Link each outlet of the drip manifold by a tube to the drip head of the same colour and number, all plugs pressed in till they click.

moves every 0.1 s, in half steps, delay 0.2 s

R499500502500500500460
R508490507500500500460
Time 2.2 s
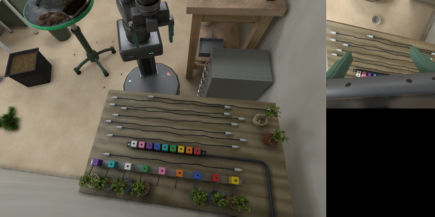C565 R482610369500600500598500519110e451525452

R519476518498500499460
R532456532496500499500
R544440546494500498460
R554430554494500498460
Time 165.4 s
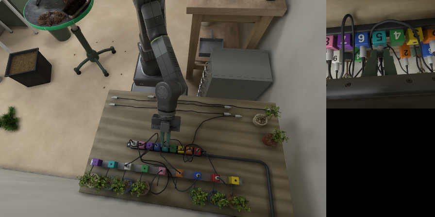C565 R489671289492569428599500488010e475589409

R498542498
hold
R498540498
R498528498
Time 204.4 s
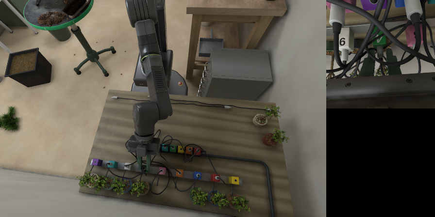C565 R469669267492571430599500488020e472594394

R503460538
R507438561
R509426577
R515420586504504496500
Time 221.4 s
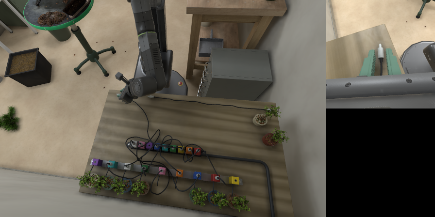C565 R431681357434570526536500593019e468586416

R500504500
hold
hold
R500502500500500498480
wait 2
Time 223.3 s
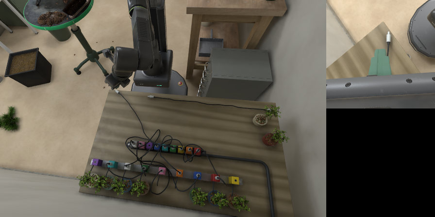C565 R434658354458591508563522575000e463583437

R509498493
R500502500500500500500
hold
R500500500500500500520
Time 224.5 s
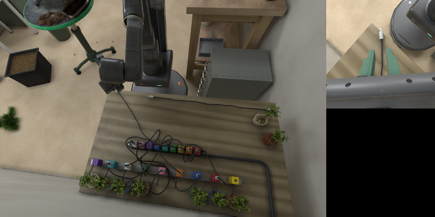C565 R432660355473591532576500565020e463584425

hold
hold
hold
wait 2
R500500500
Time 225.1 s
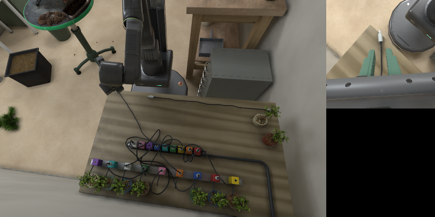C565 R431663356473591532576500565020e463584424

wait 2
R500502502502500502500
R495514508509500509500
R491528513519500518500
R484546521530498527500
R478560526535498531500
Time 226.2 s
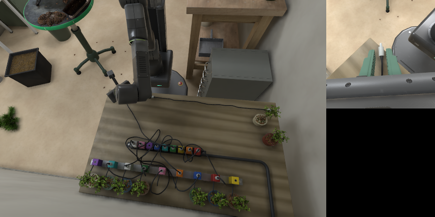C565 R427676361454572552576500566020e464588409

R500514504
R500504502
hold
hold
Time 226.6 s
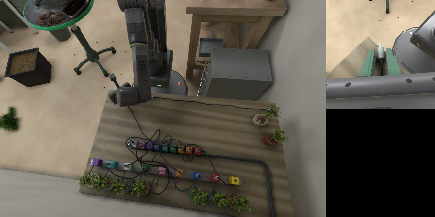C565 R425683364453570553576500565020e464589406

R500502502500500500480
hold
hold
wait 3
R500488500498500498500
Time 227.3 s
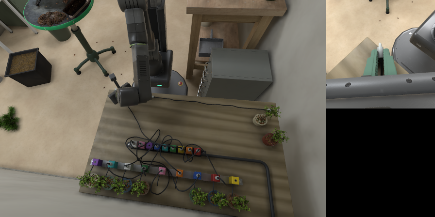C565 R425683364453570554576500565009e464589406

R500464500494502497500
R500436502482506494500
R500416502467514491500
R504410498453520486500
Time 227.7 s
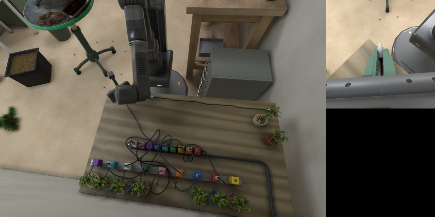C565 R425678363455573552576501565008e464588409

R515412491447522483500
R536426475449522484500
R566446451457518486500
R586466433465514489500
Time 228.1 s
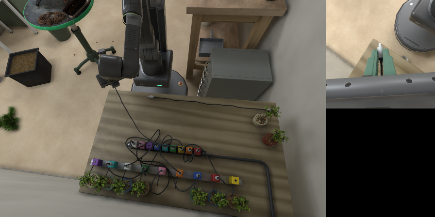C565 R427659362469591528586513550008e463584430

R595482426473512490500
R597492424477510490500
R597494424477510492500
R597494424477510492500
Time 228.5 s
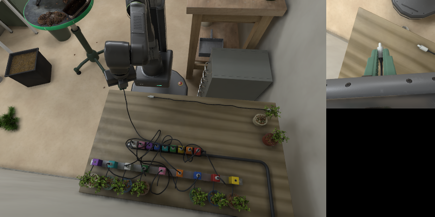C565 R446653348479597508592517537008e463583435

R599492426477508492500
R599494424477508492500
R597494424477510492500
R597494424477510492500
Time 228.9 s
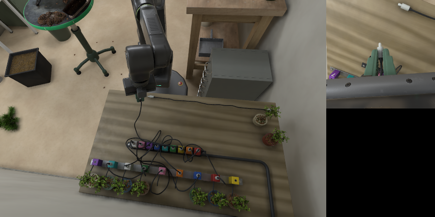C565 R467651331484598492595518527008e466584428

R597492426477508492500
R597492426477508492500
R597494424477508492500
R597494424476510494500
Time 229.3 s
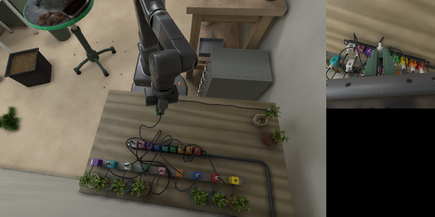C565 R488649315488596476597516517008e472586419

R597494424476510494500
R597492424477508492500
R597492424475508492500
R595492426474508494500
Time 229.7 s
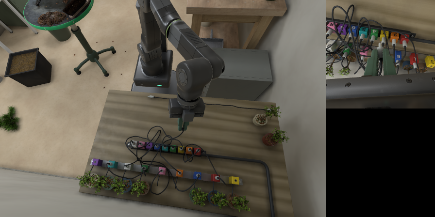C565 R509647298490592461599513507008e481590408

R597494426476508494500
R595494424477510492500
R595492424477510492500
R595492426477508492500
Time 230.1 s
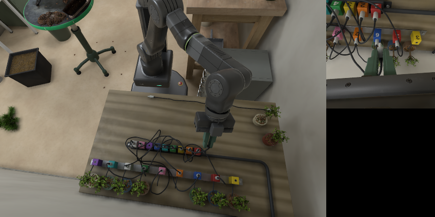C565 R530645281492584447600509498008e493597397

R594494428474508494500
R580512435478508494500
R555544444484506495500
R527568460490502497500
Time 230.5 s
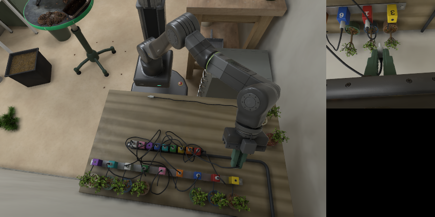C565 R551644265492574434599503490008e508611384

R508574477
R497566490
R496550498
R498528502
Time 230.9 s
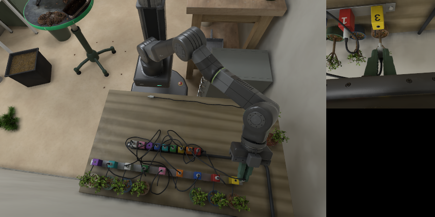C565 R556659257492570430599500488008e514621377

hold
hold
hold
R498498502
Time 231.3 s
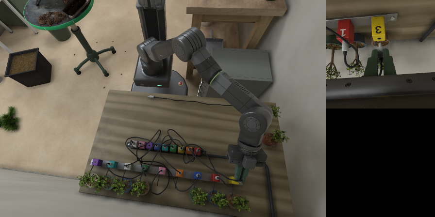C565 R556664257492571430599500489008e514621377

hold
hold
R496496504
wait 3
R500506502
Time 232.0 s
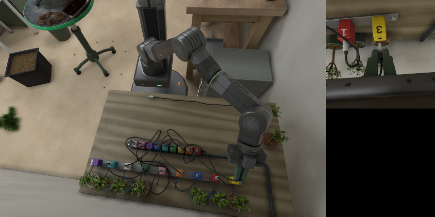C565 R556664257492571430599500489008e514620377

R500514500
R500514500
R498510502
R498508502
R498508502
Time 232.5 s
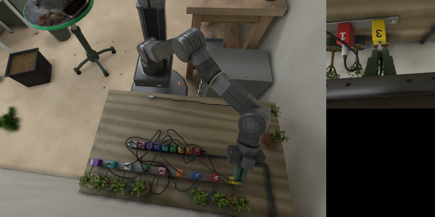C565 R556667257492571430599500489008e514621377

R498508502
hold
hold
R500512502
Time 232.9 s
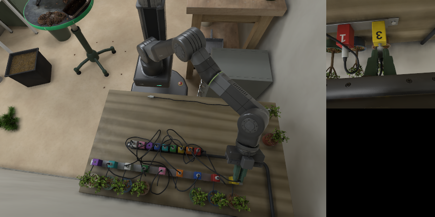C565 R556667257492570429599500489008e514621377

R500518502
R498526500
R498532500
R498540500
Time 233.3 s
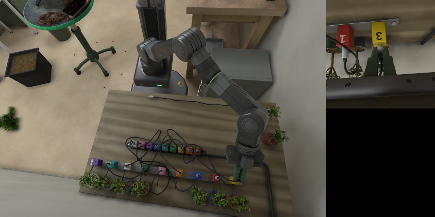C565 R556668257492569429599500489008e514621377

R498546498
R498546498
R498542498
hold
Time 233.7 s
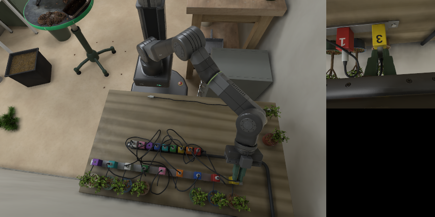C565 R556669257492568427599499489008e514621377

R498538498
R498526498
R498512500
R498502500
R498492500
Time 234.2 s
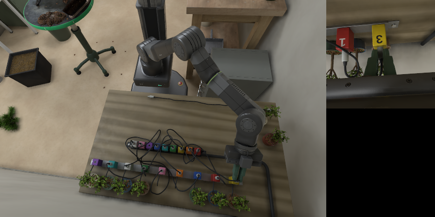C565 R556669257492568427599500489008e514621377

R498490502
hold
hold
R498494502498500500511
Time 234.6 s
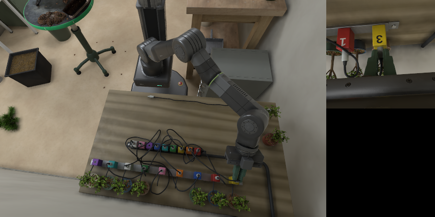C565 R556669257492571430599501488008e514621377

R500496502
R500498502
R498502502
R498504502
R500494504
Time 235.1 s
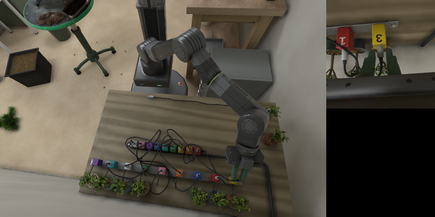C565 R556669257492571430599500488019e514621377

R500476520
R502458542
R505436565
R505422581
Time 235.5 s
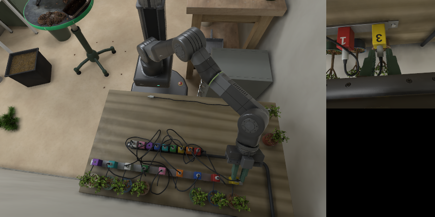C565 R556668258492571430599500489019e514620378

R500416592504496502500
R488424597508490505500
R464446597517480513500
R438470597526468520500
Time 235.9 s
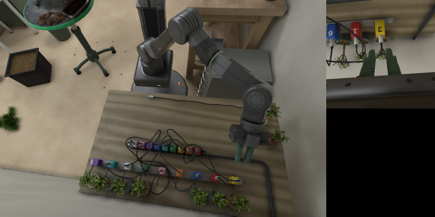C565 R557652274492571430599501490019e510608391

R420494592534460525500
R410508587536458527500
R409516583538456529500
R409516583538454529500
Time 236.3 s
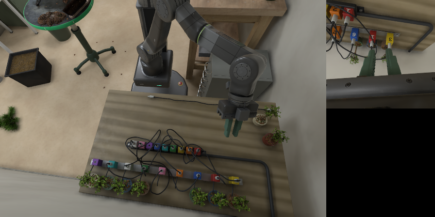C565 R546645295496581442598514513019e497595405

R409516583538454527500
R409514583538456527500
R409514583538456529500
R409516583538454529500
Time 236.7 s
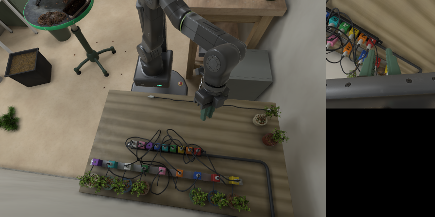C565 R527648313494593464583525549019e485589414

R407516582538454529500
R407516580538456529500
R409516581538456529500
R409516581538456529500
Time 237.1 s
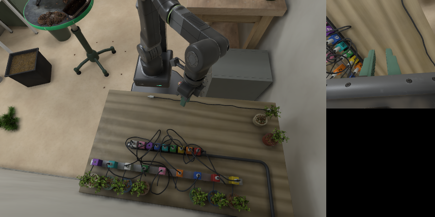C565 R507651331482597486556522580019e477586421

R414522573534460527500
R424532562528466522500
R449538538517480513500
R473536514
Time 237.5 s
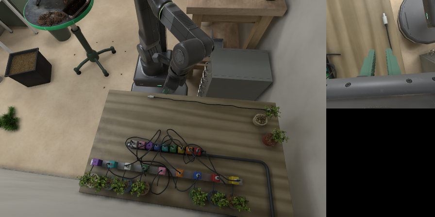C565 R489655348464593503524507597019e471584428

R490524501502498502500
hold
hold
hold
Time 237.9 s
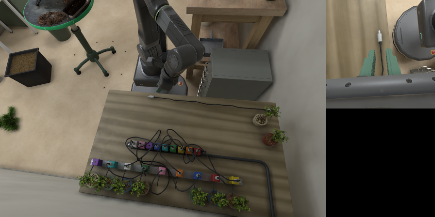C565 R481663353458591506515500599019e470584430

hold
hold
R500500500
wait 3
R492514501501500512500
R482530502504502528500
R474548502507502541500
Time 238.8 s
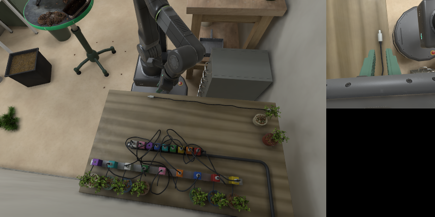C565 R482663353458591506514500599019e470584430

R466560503506500547500
R463564505505500535500
R467560505503500514500
R478546504
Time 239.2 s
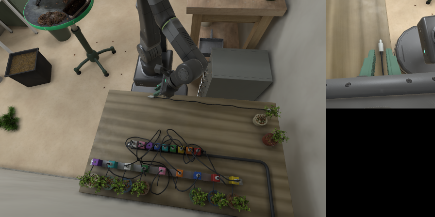C565 R476672353435575510515500599019e478586420

R490530503
R498514502
hold
hold
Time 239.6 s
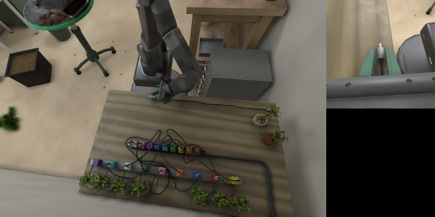C565 R472683354430571511515500599019e481588415

R500502500500500500481
hold
hold
hold
hold
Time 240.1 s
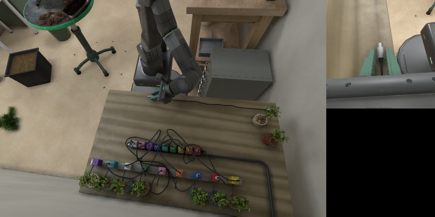C565 R472683354430571511515500599019e482588415

hold
R498488502498502498500
R498466502496502496500
R498440502489510491500
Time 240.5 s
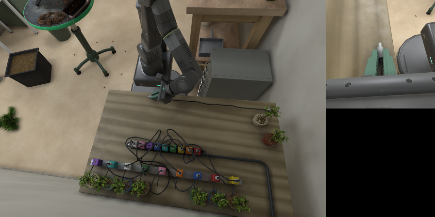C565 R472683354430571511515500599008e482588415

R500424502475522482500
R500420500466530473500
R498426496462534471500
R499438486460536471500
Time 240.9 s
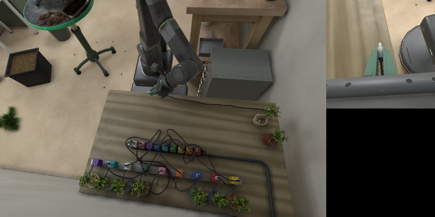C565 R472670354439579508527511596008e475585423

R500448472460534471500
R500460456461534469500
R499474442461534469500
R500486430460534471500
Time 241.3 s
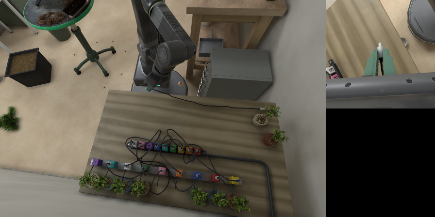C565 R472658351456590498551526582008e466583435

R501492420460534471500
R501494414460534471500
R501496414458534470500
R503498414459534468500
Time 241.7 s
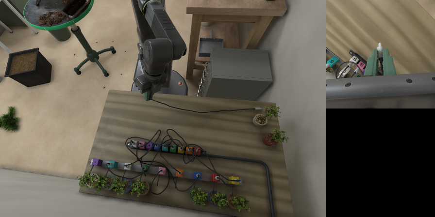C565 R472654333477595477579532552008e465583436

R501496414459534468500
R501496414458534470500
R503498414460534471500
R501502414460534471500
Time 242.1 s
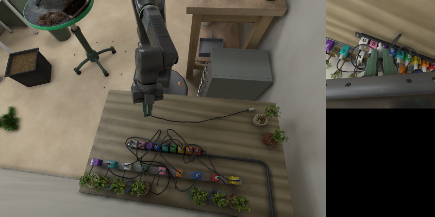C565 R472653314489588453595523520008e466584432

R499512412460532471500
R500530428470524477500
R500552452485512489500
R500560476494504497500
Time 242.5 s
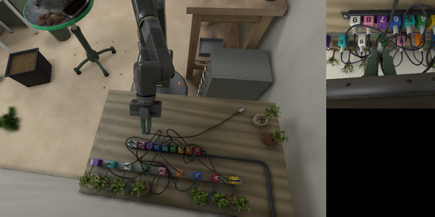C565 R472655295492573433600503491008e467585424

R501550492
R500528500
R500512502
hold
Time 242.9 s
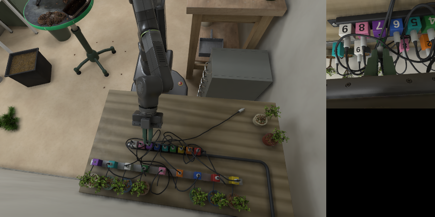C565 R472665290492571430599500488008e469586415

hold
hold
hold
hold
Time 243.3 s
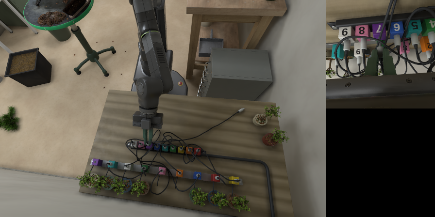C565 R472666290492571430599500488008e470587414

hold
hold
hold
hold
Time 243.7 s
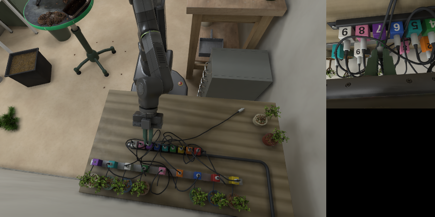C565 R472666290492571430599500488008e470587414

hold
hold
hold
hold
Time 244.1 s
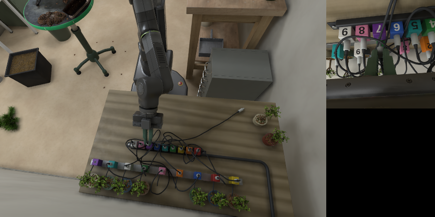C565 R472666290492571430599500488008e470587414

hold
hold
R506504503
R512508503
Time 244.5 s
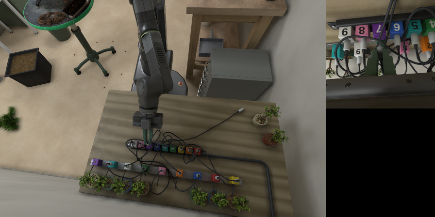C565 R472666290492571430599500488008e470587414

R510510503
R504512502
R496508502
R492502501
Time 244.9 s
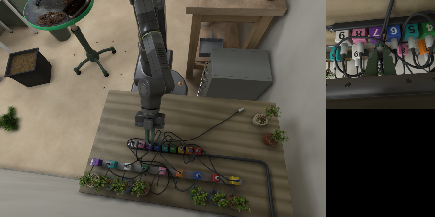C565 R474668291491571430599500488008e470587414

R492498501
R492498499
R496502500
R498506502
